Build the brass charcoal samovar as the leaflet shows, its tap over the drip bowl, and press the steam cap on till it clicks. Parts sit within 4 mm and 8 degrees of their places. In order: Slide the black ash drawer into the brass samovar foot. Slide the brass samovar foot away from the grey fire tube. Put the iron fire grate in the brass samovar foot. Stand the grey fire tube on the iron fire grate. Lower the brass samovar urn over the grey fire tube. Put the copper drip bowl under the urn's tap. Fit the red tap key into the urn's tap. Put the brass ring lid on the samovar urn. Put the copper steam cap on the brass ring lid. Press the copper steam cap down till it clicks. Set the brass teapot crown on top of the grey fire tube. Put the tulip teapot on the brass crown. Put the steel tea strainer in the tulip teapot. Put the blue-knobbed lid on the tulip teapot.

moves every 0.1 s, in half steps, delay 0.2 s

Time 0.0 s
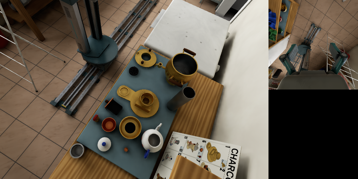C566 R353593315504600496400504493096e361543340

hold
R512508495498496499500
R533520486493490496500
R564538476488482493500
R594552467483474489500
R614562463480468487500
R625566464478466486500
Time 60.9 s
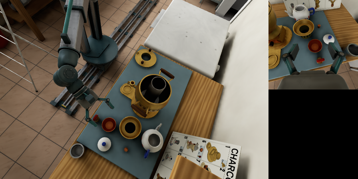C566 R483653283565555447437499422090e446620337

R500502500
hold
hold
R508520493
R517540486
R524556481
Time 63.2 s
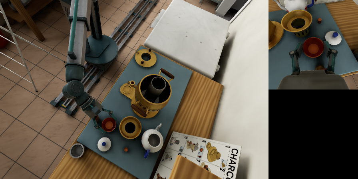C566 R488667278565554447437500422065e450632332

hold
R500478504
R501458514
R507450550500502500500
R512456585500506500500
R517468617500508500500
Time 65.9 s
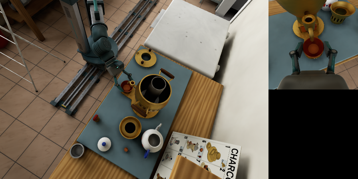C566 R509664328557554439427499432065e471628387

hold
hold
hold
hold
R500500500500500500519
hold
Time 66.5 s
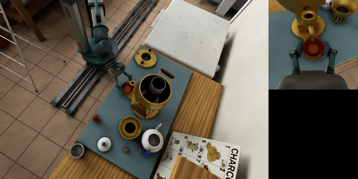C566 R509666327557554438427499432065e472630386

hold
hold
hold
hold
hold
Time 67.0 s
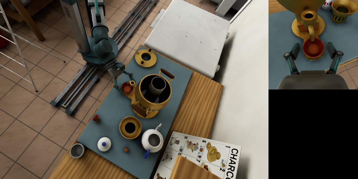C566 R509666327557554438427499432084e472630386

hold
R487488516
R472472530
R453456543
R443448541500498500500
R430456502501492498500
R422468455501488498500
R418482413500482500500
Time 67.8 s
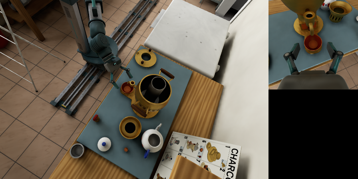C566 R502659333557554439427499431084e464624392

R415486393500480500500
R414490388500480500500
R414490388500480500500
R415490386500480500500
R416490387500480500500
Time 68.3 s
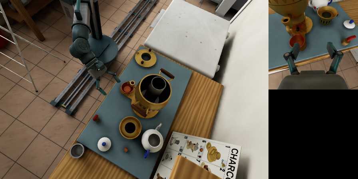C566 R486655316564554446436500423084e447621369

R419490391501480498500
R425492401500482500500
R437494419500486500500
R453494440500490500500
R472496464
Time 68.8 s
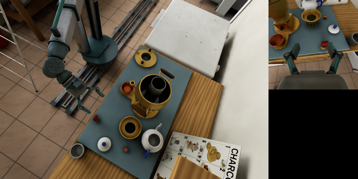C566 R470653295571554456447500415084e430620343

hold
R495500493500498500500
hold
R500500500
hold
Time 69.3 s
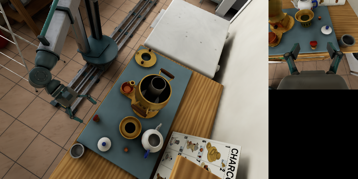C566 R465653289573554458450500413084e426620337

R506508497500500500470
R517526491
R524542486
R527550485
R523548488
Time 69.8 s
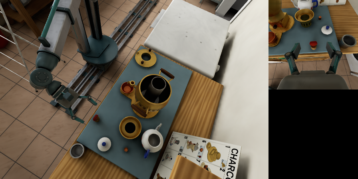C566 R467656288573554459451500413071e428623336

R519542490
R514532492
hold
hold
hold
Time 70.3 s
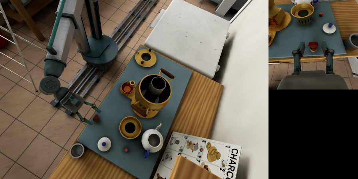C566 R471664285573554459451500413054e431629334

hold
R500500500500500500463
hold
hold
hold
hold
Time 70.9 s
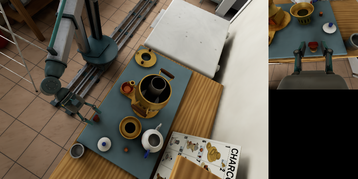C566 R471664285573554459451500413038e431630334

hold
hold
hold
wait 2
R500478500
R503456502
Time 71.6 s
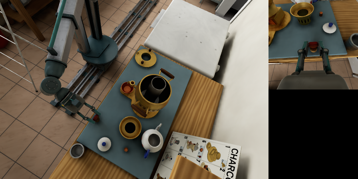C566 R471664285573554459451500413031e431630334

R514436512
R528428527502502501500
R552426547500504500500
R570426564500506500500
R583430578500508500500
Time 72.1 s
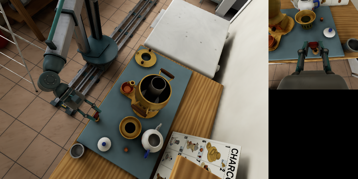C566 R474653289573555458450501413031e434620337

R589430584500508500500
R590432585500508500500
R592434585498508499500
R594438586
R594444586498506499500
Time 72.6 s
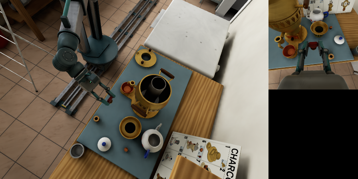C566 R491639304570555454445500416031e451607355

R590456585500508500500
R584470579500508500500
R571484567
R552492550501504498500
R534498530
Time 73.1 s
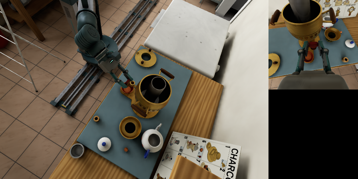C566 R509631321568555451441500419031e466600374

hold
hold
hold
hold
R497510501
R497520501499502502500
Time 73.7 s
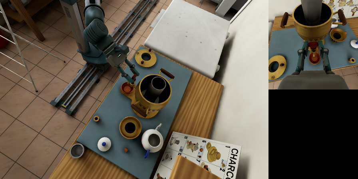C566 R513631325568554450440501420031e470600377

R497526501
R499526502
R500526500
R500528500
R500528500
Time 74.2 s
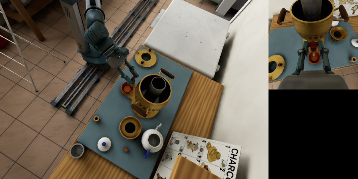C566 R513635325567555449440500420031e470604378

R500524500
hold
hold
hold
hold
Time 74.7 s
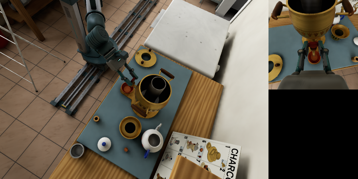C566 R513639325567555449440500420031e470607378

R500502500500500500515
hold
hold
R500500500
hold
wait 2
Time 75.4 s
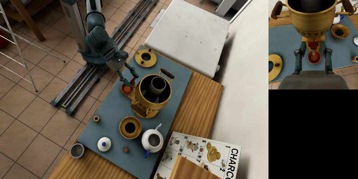C566 R513639325567555449440500420046e470607378

hold
R484486512
R470472525
R462466548500498500500
R469470568500496500500
R497496588502492501500
R525524603503490504500
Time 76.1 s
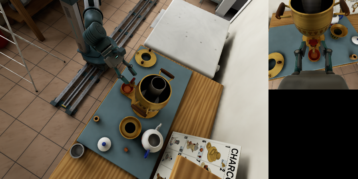C566 R508635329567555450440500420046e466604384

R545544612503488504500
R555554615503488504500
R556554618503488504500
R557554616504488505500
R552552612504488505500
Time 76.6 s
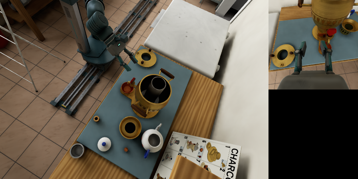C566 R514641350569556455446500416046e470609402

R548548602504488505500
R540540584503490504500
R531530563
R520518538
hold
